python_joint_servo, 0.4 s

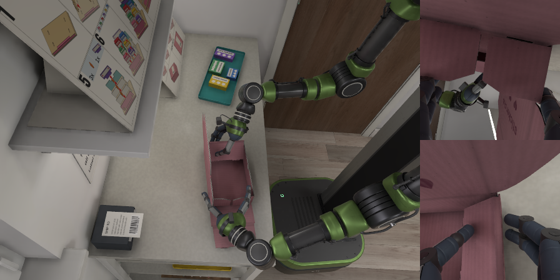R joints -4 0 90 51 -66 68, 573 -95 858, 52 13 -84, 8 -99 -10, 41, tips 0 -31 146, 12 27 147, -12 28 147. L joints 13 12 57 85 -60 160, 558 101 872, -2 -97 -24, 99 1 -11, 126, tips 0 75 145, 12 -74 147, -12 -74 146. Torso joints 709. Base. Camera 712 508 1823, -10 -55 -83, -99 8 7
right.servo_j([-0.070, 0.003, 1.570, 0.884, -1.161, 1.185])
right.gripper.move(0.041)
right.move_thumb(0.000, -0.031, 0.146)
right.move_index(0.012, 0.027, 0.147)
right.move_middle(-0.012, 0.028, 0.147)
left.servo_j([0.229, 0.213, 0.988, 1.479, -1.041, 2.789])
left.gripper.move(0.126)
left.move_thumb(0.000, 0.075, 0.145)
left.move_index(0.012, -0.074, 0.147)
left.move_middle(-0.012, -0.074, 0.146)
torso.move(0.709)
base.move(0.000, 0.000, 0.000)

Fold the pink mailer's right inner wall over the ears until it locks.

right.servo_j([-0.183, 0.000, 1.583, 0.637, -1.032, 1.371])
right.gripper.move(0.039)
right.move_thumb(0.000, -0.028, 0.145)
right.move_index(0.012, 0.028, 0.147)
left.servo_j([0.229, 0.210, 0.971, 1.509, -1.040, 2.736])
left.move_thumb(0.000, 0.073, 0.146)
left.move_index(0.012, -0.074, 0.148)
